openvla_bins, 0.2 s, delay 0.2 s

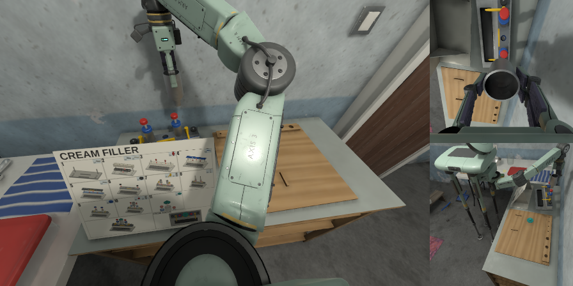R -146 -224 513, 0 68 73, -30 -70 65, 56. Base. Head -7 47. Camera 1341, 0 -68 -73

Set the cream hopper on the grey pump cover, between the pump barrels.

105 150 144 128 128 128 102 128 128 128 128 128
